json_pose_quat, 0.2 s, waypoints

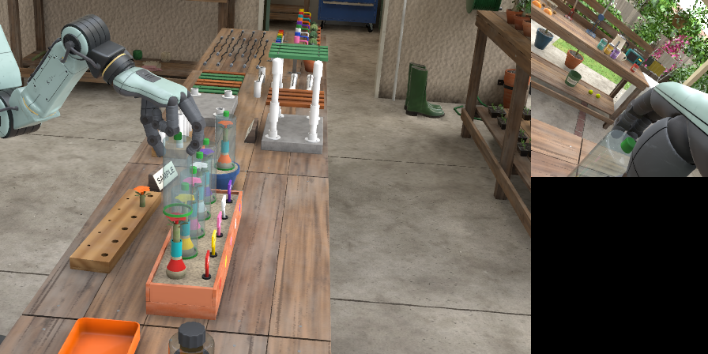R 707 -219 341, 26 -3 -96, 96 -9 27, 51, tips 19 20 149, 30 90 150, 8 90 150, -13 51 68. Base. Camera 1182 -1465 817, -22 90 -37, 97 25 5
{"arm": {"position": [0.707, -0.219, 0.341], "rotation": [0.099, 0.733, 0.667, 0.090], "gripper": 0.051, "thumb": [0.019, 0.020, 0.149], "index": [0.030, 0.090, 0.150], "middle": [0.008, 0.090, 0.150], "ring": [-0.013, 0.051, 0.068]}, "base": [0.000, 0.000, 0.000]}

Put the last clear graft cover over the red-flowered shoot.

{"arm": {"position": [0.706, -0.219, 0.335], "rotation": [0.096, 0.733, 0.667, 0.089], "gripper": 0.036, "thumb": [0.020, 0.033, 0.147], "index": [0.030, 0.084, 0.150], "middle": [0.008, 0.085, 0.149], "ring": [-0.013, 0.050, 0.068]}}
